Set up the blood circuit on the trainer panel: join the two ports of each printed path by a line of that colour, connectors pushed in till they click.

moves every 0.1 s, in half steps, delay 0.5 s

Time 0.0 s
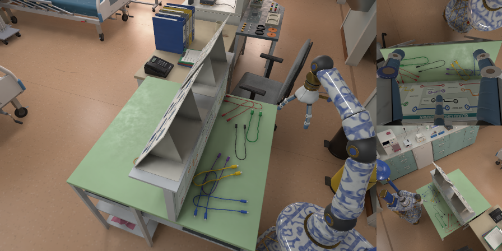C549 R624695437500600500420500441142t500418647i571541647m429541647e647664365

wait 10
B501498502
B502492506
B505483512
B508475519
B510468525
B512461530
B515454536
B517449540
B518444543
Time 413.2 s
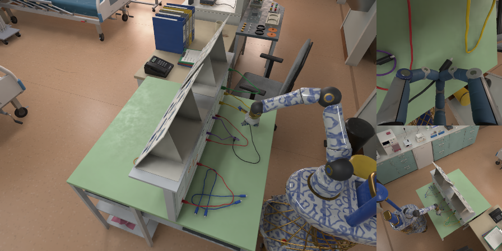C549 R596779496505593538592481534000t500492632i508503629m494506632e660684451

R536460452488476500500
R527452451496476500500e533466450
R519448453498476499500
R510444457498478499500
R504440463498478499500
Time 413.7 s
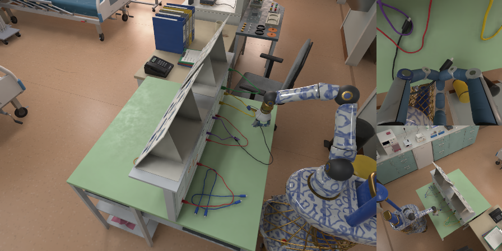C549 R607771484499599512584494554000t500492633i507503630m495506633e677680449

R496438467498480499500
R492436470498480499500
R490438473498482499500e509494489
R488438474498484499500e506498494
R484438476498482499500e501498494
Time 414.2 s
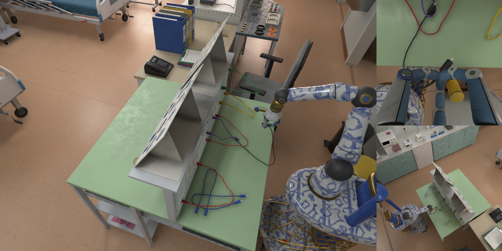C549 R613757472497600509570495571000t500492633i507503630m495506633e686672437

R484440476500482500500e497496493
R484440476500484500500e497496493
R486440477500484500500e494496494
R485440475506484506500e503494488
R485440475516484512500e521494480
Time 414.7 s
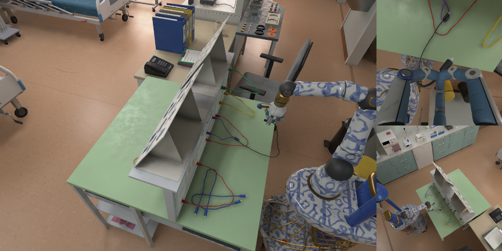C549 R610740464496600508556495582000t500492633i507503630m495506633e689669431

R489442475523484516500e533498480
R489442475524484519500e539504486
R488442474523484521500e538508495
R487444476524486522500e536508498
R488446477524486522500e535510500
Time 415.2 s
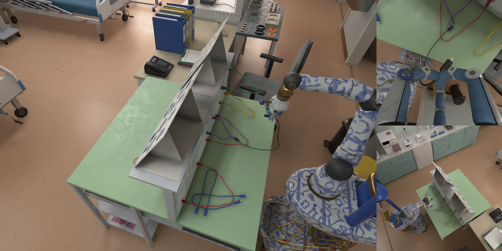C549 R606723457491599512542493590000t500492633i507503630m495506633e689668428

R488444477523484523500e536514503
R488446477522484522500e532514505
R488446477521484524500e529514506
R487446478516484519500t500512491i488494491m516488486e519510504
R487444478508486510500t500510493i491496494m513490489e500502504
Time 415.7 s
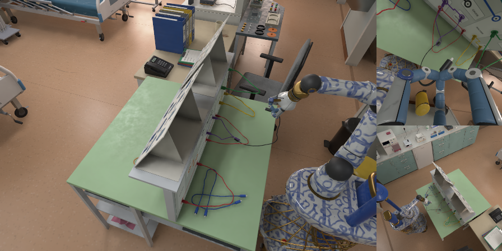C549 R602706450470590531532478592000t500492633i507503630m495506633e699669425

R485444479502486504500e485496505
R485446479501484503500i491496493
R486446480501484503500t500512491i489495491m515489486
R486446480502486504500t500513490i488494490m517488485
R486446480502486504500t500514489i486493488m518487483e478492501
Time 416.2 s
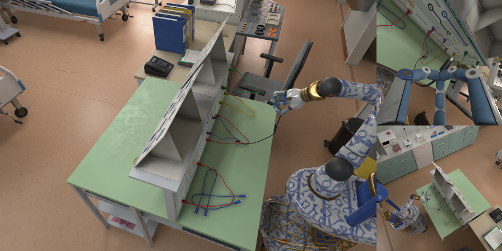C549 R598690444448575540523467592000t500492633i507503630m495505633e707672426

R487446478501486503500e475494503
R488446481501486503500
R486446480502484504500
R486448480502486504500
R487452483501488503500
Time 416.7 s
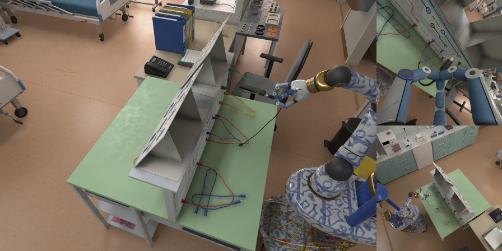C549 R594675438440573533511466593000t500492633i507503630m495506633e702670426

R491466488501490503500
R498484496
hold
hold
hold
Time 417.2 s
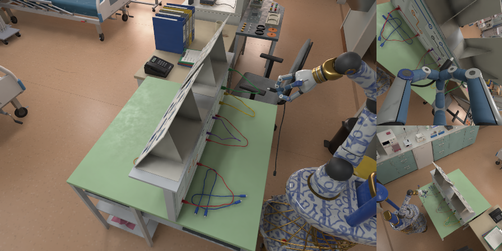C549 R590660432435571526499465594000t500492633i507503630m495506633e695668425

R500500500
hold
hold
hold
hold
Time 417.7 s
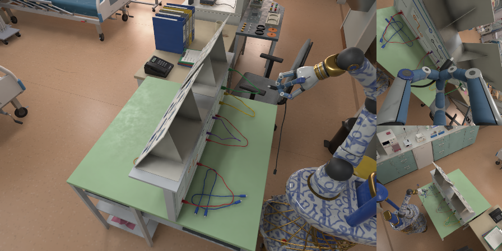C549 R590657431433571524496465594000t500492633i507503630m495506633e692667423

hold
hold
hold
hold
hold
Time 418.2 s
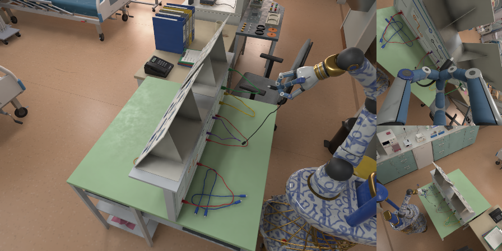C549 R590657431433570524496465593000t500492633i507503630m495506633e692667423

hold
hold
hold
Re508494479
Re514488462
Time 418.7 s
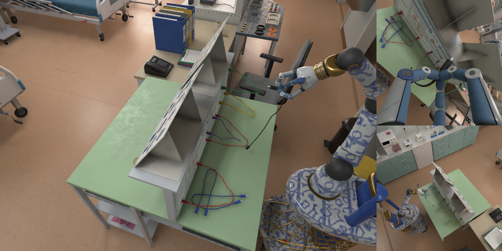C549 R590657431433570524496465594000t500492633i507503630m495506633e692667423

Re512488456
Re510490457
R500498500e507492457
Re503492460
hold
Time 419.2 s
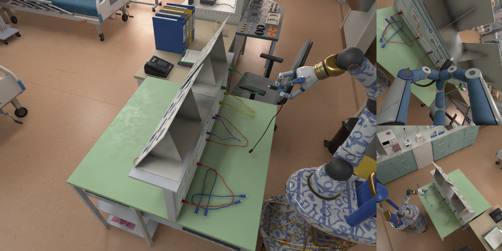C549 R590657431433571524496465594000t500492633i507503630m495506633e693666422

hold
hold
hold
hold
hold
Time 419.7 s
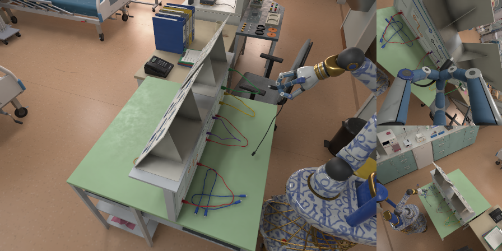C549 R590657431433571524496465593000t500492633i507503630m495506633e695663410

hold
hold
hold
hold
hold
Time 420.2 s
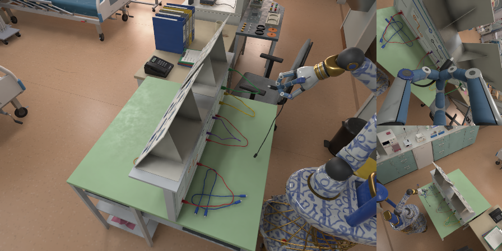C549 R590657431433571524496465594000t500492633i507503630m495506633e695663409

hold
hold
hold
hold
hold
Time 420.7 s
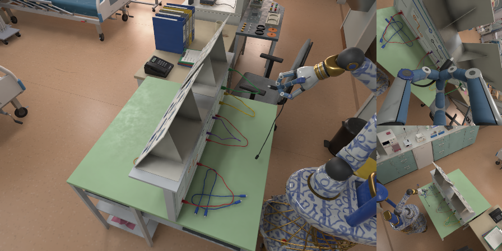C549 R590657431433571524496465594000t500492633i507503630m495506633e695663409

hold
hold
hold
hold
hold
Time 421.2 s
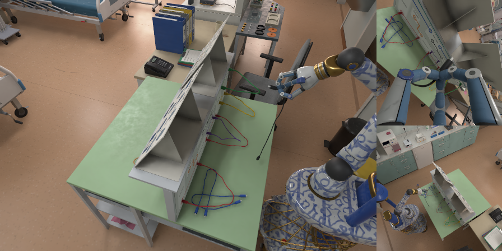C549 R590657431433571524496465594000t500492633i507503630m495506633e695663409

hold
hold
hold
hold
hold
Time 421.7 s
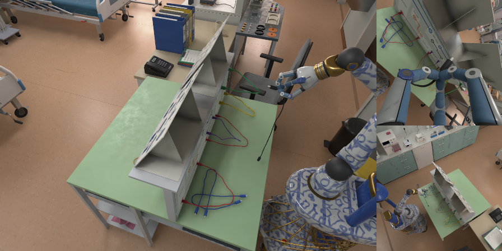C549 R590657431433571524496465594000t500492633i507503630m495506633e695663409

hold
hold
hold
hold
hold
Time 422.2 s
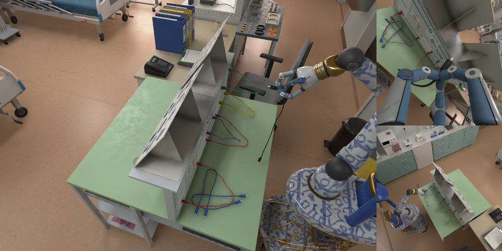C549 R590657431433571524496465594000t500492633i507503630m495506633e695663409

hold
hold
hold
hold
hold
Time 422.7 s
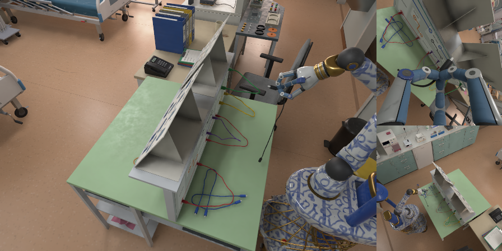C549 R590657431433571524496465594000t500492633i507503630m495506633e695663409

hold
hold
hold
hold
hold
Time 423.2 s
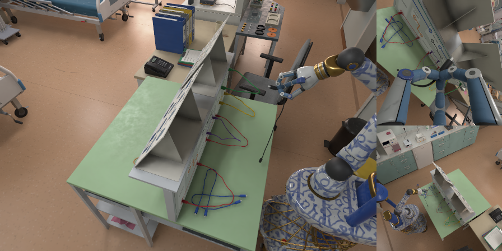C549 R590657431433571524496465594000t500492633i507503630m495506633e695663409

R501500482
R503500460
R503498441
R502500431
R503502425t500511492i490495493m514489488
R503502425i490496493
R504516435
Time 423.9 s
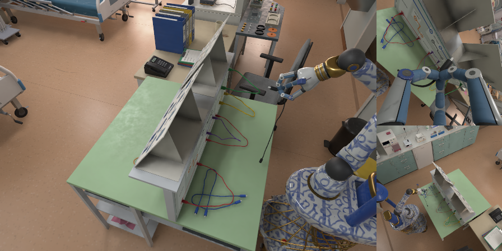C549 R590657427433571524496465594000t500492633i507503630m495506633e696663409

R502536450
R499548474t500512491i489495492m515489487
R497554498
R489550519t500513490i488494490m517488485
R480542533t500514489i486493488m518487483
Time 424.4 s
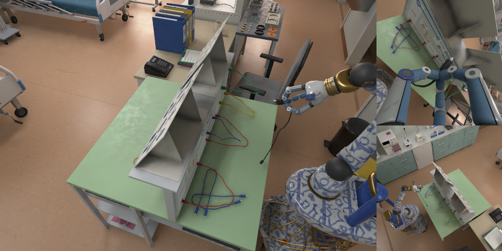C549 R591659407433570524496464593000t500492634i507503631m495505634e697663405

R474538540t500515488i485493487m519487482e497502512
R471538545
R468538549
R470540550503502499500
R471544552
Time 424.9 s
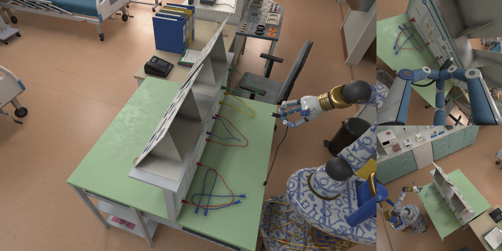C549 R588672408433570524496465593000t500492634i507503631m495505634e702665407

R471548552504502498500
R472552555507504497500
R473554554509506496500
R477558554510506495500
R479560555511508493500
